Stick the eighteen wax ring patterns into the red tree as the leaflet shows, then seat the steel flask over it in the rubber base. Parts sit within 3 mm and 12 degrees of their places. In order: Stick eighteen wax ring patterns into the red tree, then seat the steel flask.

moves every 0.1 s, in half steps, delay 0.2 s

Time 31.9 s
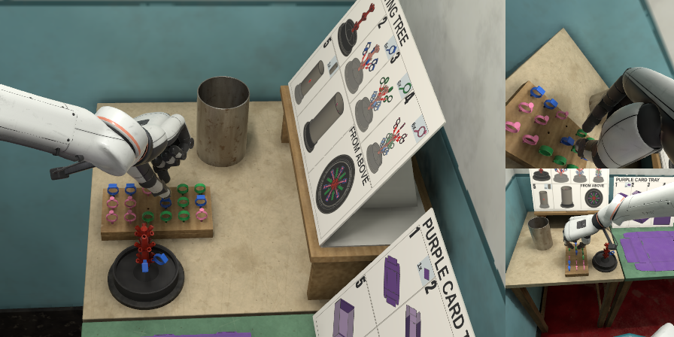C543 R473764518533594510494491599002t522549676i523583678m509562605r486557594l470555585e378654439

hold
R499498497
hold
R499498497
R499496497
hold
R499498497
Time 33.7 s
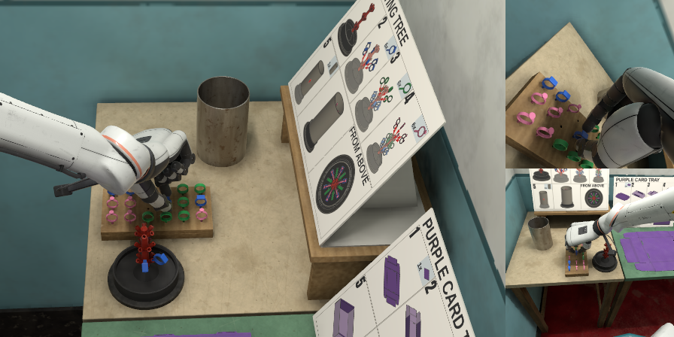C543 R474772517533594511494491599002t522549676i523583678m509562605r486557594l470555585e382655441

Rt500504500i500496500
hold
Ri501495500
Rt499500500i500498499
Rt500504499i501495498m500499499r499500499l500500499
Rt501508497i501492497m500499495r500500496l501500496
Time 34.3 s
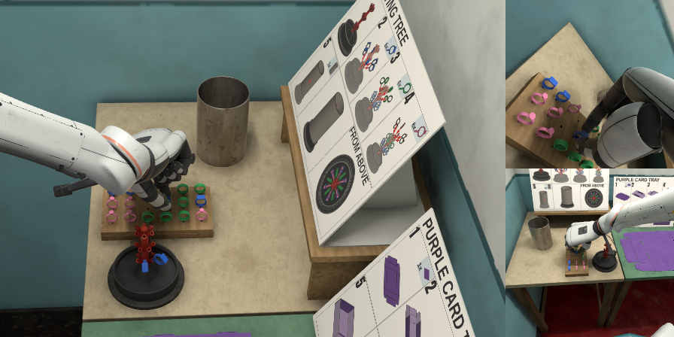C543 R474772517533594511494490599000t522552677i523580679m509562605r486557594l470555585e382655441

R501496498t501510497i501492497l501501496
R501490498i501491497m500500495r500500496l501501496
R499482497m500500496r500500496l501501496
R498472499m500500496r500500496
R498460499m500500496r500501496l500501497
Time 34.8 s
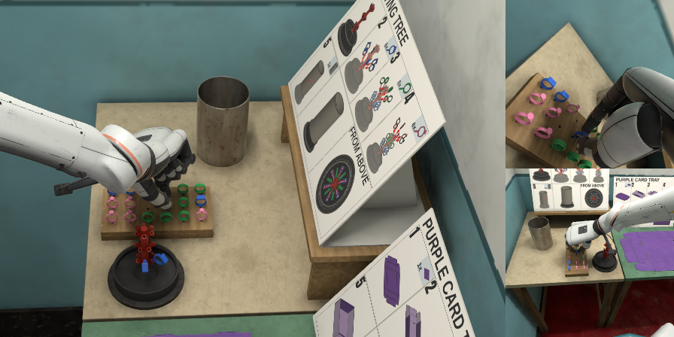C543 R474771517533594511494490599000t521553676i523579678m509562599r486557589l470556580e382655440

R498450499m500500496r499501496l500501497
R497450497502506501500m500500496r499501496l500501497
R497450492503518503500m500500496r499501497l500501497
R494454489503528508500
R491458485503532508500m500501497r500502498l500501498
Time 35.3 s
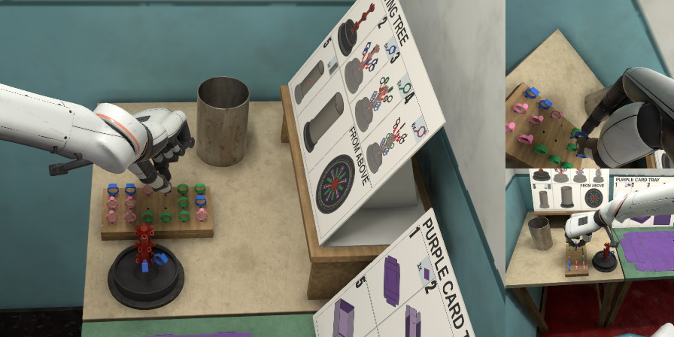C543 R474759517533594511498489599000t521552676i523579678m509562593r486558582l470558575e377653438

R491462481505534509500
R492462479507536509500
R491464476507536509500i501492498m500501499r499502499
R489468476506536507500
R489470474506536507500
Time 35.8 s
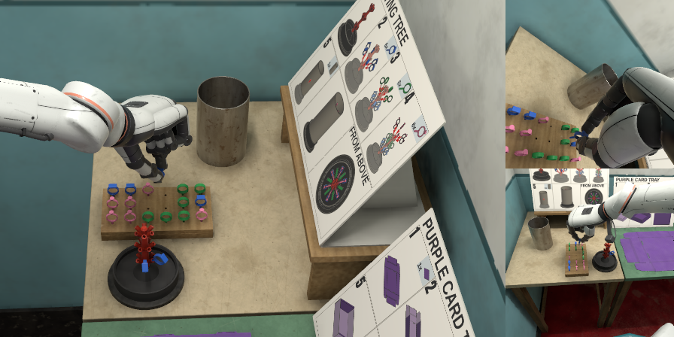C543 R471748512527596506531485594000t521553676i523579678m510563589r486560580l469559572e365650432

R489470474508536508500
R492474473508536508500
R493476471508536508500
R493478471508534508500
R493480471508534508500
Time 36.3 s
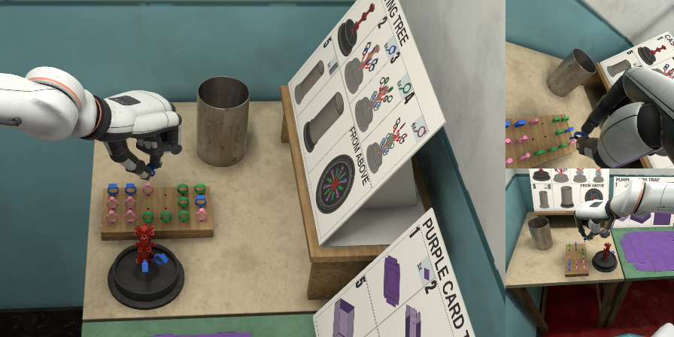C543 R468741505521598505562482576000t521553676i523579678m510564589r485561580l469559572e353650427

R493484471508536508500
R493488471510536507500
R493490471511534505500
R490494472509534504500
R492496473509536504500
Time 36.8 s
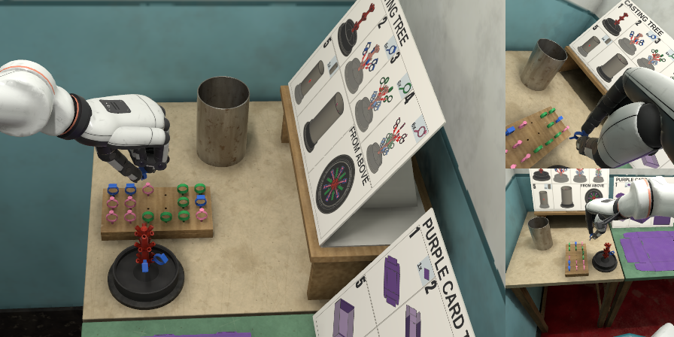C543 R466736498517598510585480549000t521553676i523579678m510564589r485561580l469559572e345651421

R491498475509536504500
R489502476509534504500
R489506476509536504500
R488508477508536501500
R488510477508536501500t502508498
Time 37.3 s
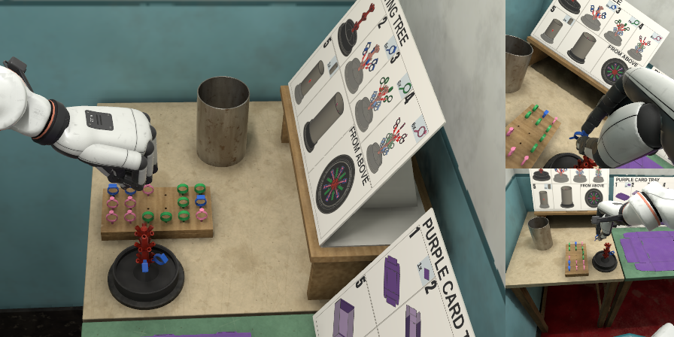C543 R463736491517597515597480516000t521553676i523579678m510564589r485561580l469559572e339652417

R486512477510536502500
R486516477510536502500
R485518474508536501500
R483518473508536501500
R483520473509538504500
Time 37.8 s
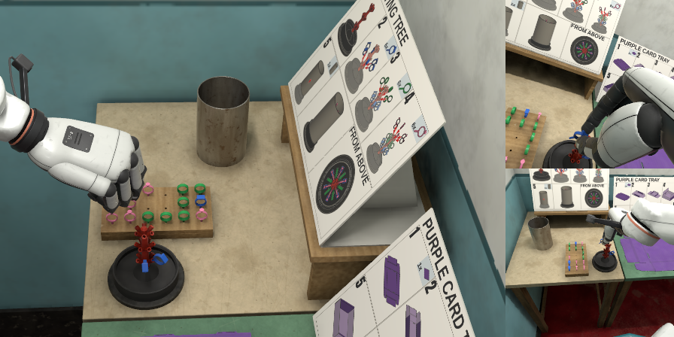C543 R460739485523595519596481480000t522553676i523579678m510564589r485561580l469559572e337653413

R484524471509536504500
R484528471509536504500
R485528470510536502500
R485528470510536502500
R487530470510536502500
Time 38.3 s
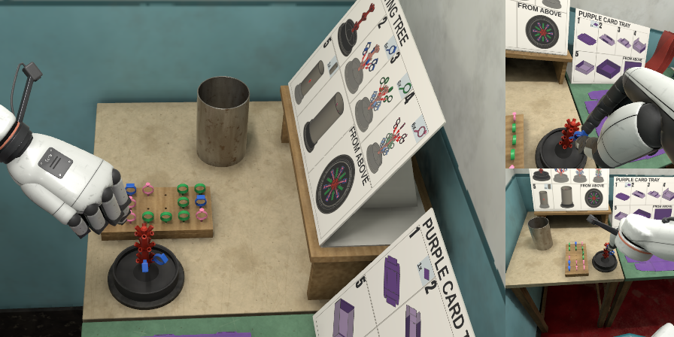C543 R456744478528594521584487447000t522553676i523579678m510564589r485561580l469559572e338653411

R489532476510536502500
R493532480510536502500
R498532484508534501500
R504534491506532501500
R513534501504522500500
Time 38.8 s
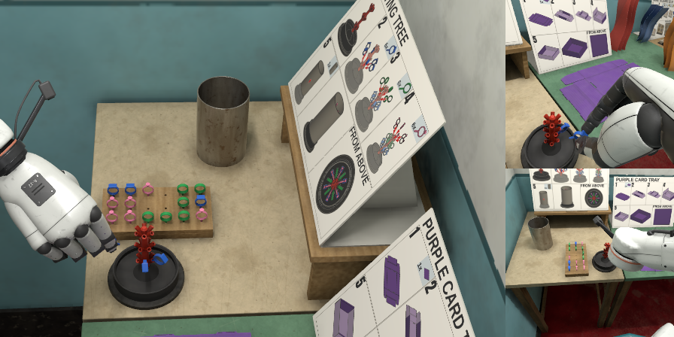C543 R453752471535591521561494421000t522553676i523579678m510564589r485561580l469559572e342652414

R521534511
R519526512
R508512506
R502500501500500500500
hold
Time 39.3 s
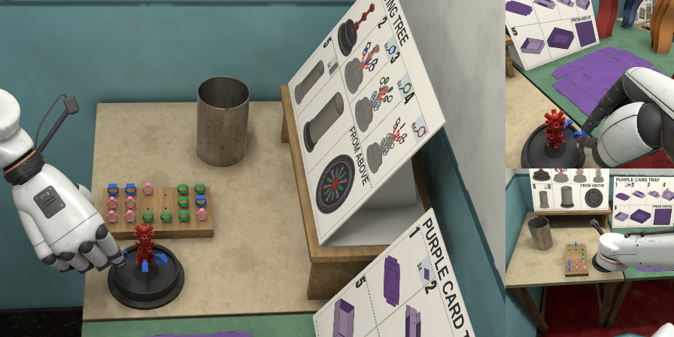C543 R457761473538591518550496413000t522553676i523579678m510564589r485561580l469559572e352650424

hold
R499500497
R501500498
R504504502
R507508505
R507508503
hold
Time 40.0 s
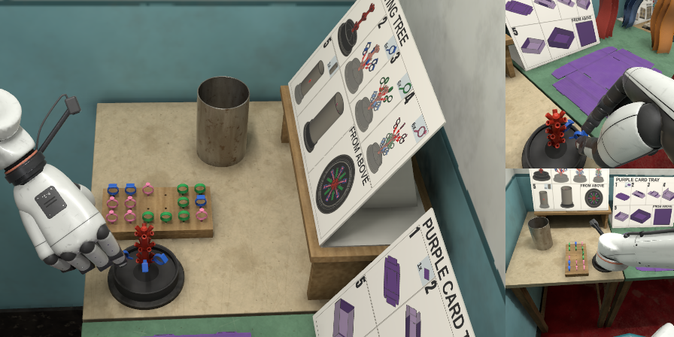C543 R457761473538591518550496413000t522553676i523579678m510564589r485561580l469559572e353650425

hold
R498498499
hold
R501502503
R503506503
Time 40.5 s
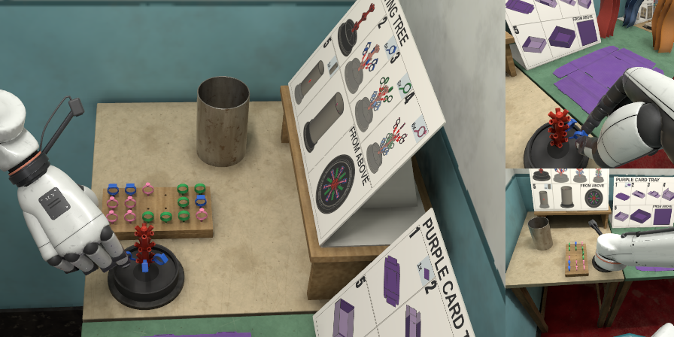C543 R458762473538591518550496413000t522553676i523579678m510564589r485561580l469559572e354650426

R505508504
R505506504
R506506502
R506506502
R506506502
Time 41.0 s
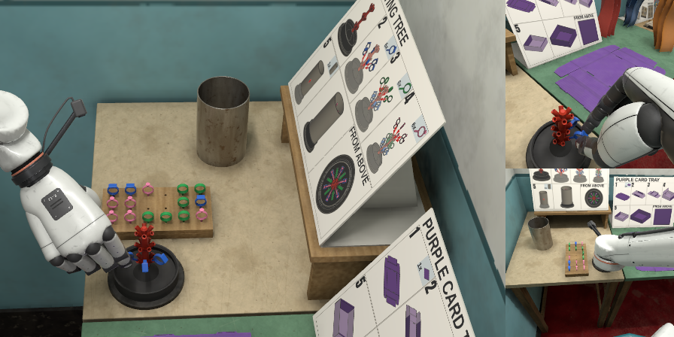C543 R459764474538591518550496413000t522553676i523579678m510564589r485561580l469559572e356650428

R504504502
hold
hold
hold
Rt501504499i501496499
Rt500499500i500499500
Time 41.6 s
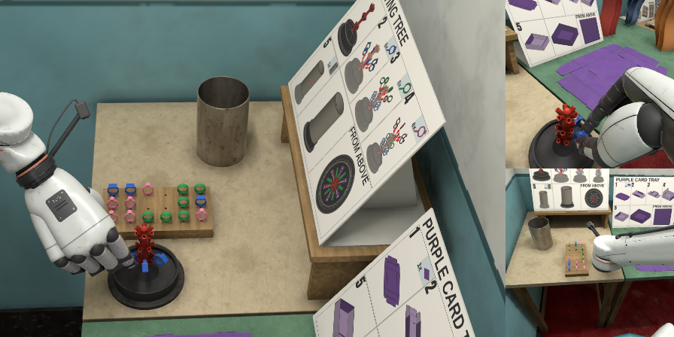C543 R460765475538591518550496413000t522553676i523579678m510564589r485561580l469559572e358650430

Ri500501500
Rt500498500i500501500
Rt500498500i499502500
Rt500498500i499503500
Rt500496500i499506500m500498506r500498505l501498504
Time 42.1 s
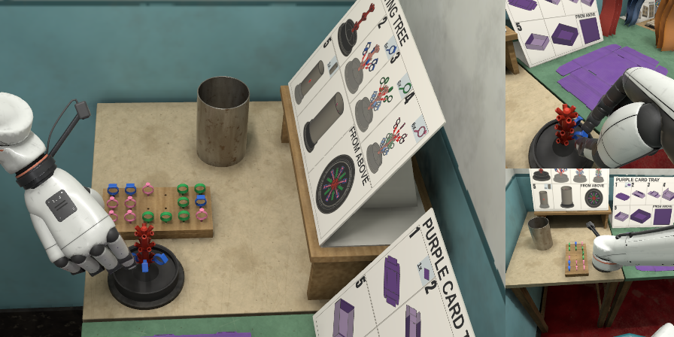C543 R460765475538591518550496413001t522550676i523581679m510564589r485561580l469559572e357650430

Rt500497500m500499506l500498504
Rm499498511r501496506l501497508
Rm499500506r500499507l500499505
Rm499501505r500499506l501500504
Rm500500503r500501505l501500502
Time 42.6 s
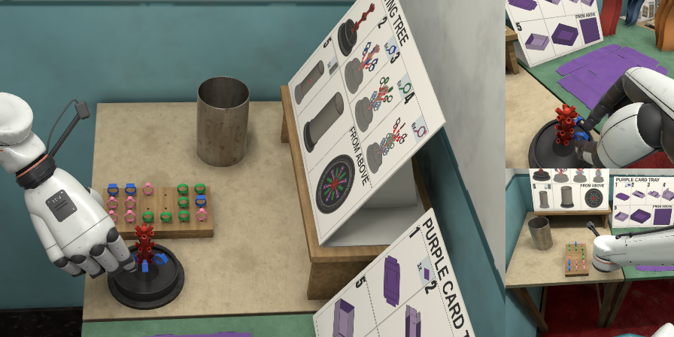C543 R460765475538591518550496413006t522547676i522587679m509562598r486557586l469556579e357650430

Rm500499505r500500503l501500502
Rm500500503r500500503l500500502
Rm500500503l500500502
R496496498i500497499l501499502
R493492495t500504499i501493498m500500499r500500499l501499500
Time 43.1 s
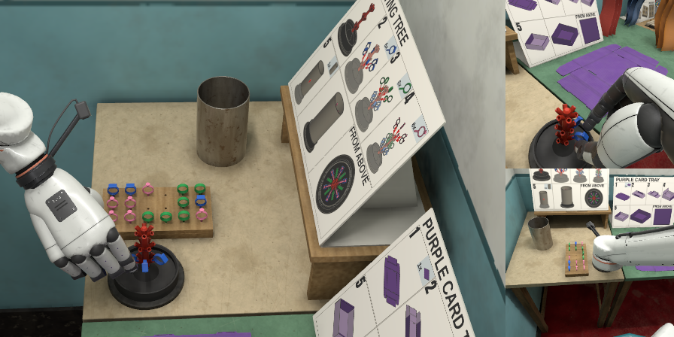C543 R460765475538591518550496413007t522547676i522587679m509562604r486557593l469556583e357650430

R487484490t499501500i500497500m499500500r500499500l501500501
R482476486t500501500i500499500r500500499
R482472497497506503500t500504499i500497499m500500498r500500498l500500498
R487472521491516511500t500499500i500499500m500500501r500501500l500499500
R494476550488524519500t500502500i500497500m501500500r500501500l500500499
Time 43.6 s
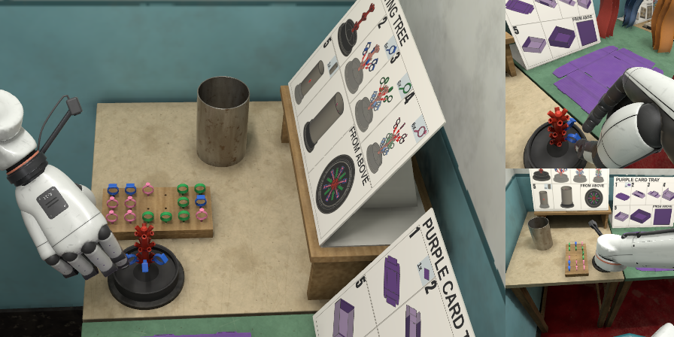C543 R457761473538591518549496413003t521548676i522583678m508562605r486557593l470556585e354650426

R497482573488528523500t501504499i501495499m500500496r500501497l500501497
R499492589491526522500t500500501i500502501m500500501r500500501l500500501
R502498603494526519500i499505501m500500502
R505506606495524517500
R505512606497522516500
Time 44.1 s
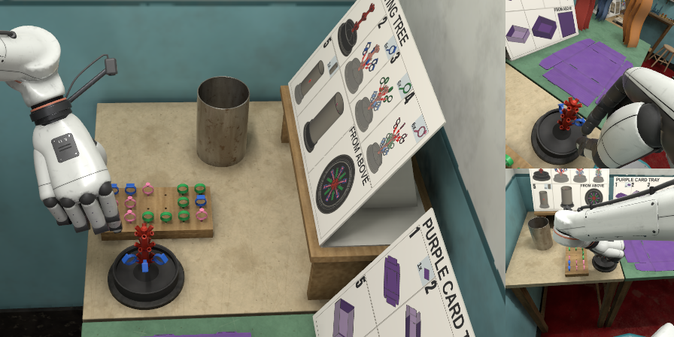C543 R455756490525597501529494404000t522551676i523580678m509562604r486557592l469555583e366652442

R507516605500520515500
R509518597499518513500
R510520583498516514500
R510520567500516515500
R510522543502512512500
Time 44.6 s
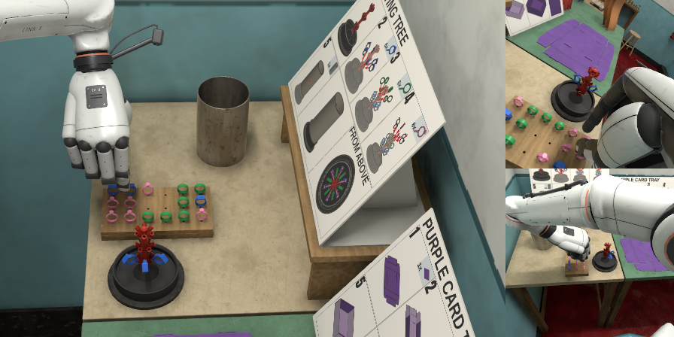C543 R456759517510599493509492401002t521549677i522583678m509562606r486557594l469555585e384666470

R506522518501506507500
R502516501
hold
R499502497
hold
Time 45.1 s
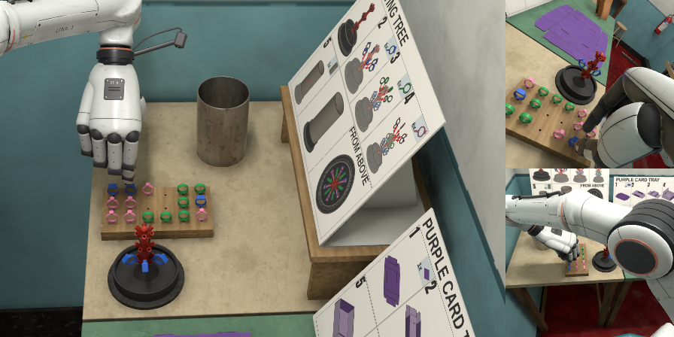C543 R457764525502600492502492400002t521549677i522583678m509562606r486557594l469555585e392678481

hold
R500512496
R501526494
R501528494
R500522496
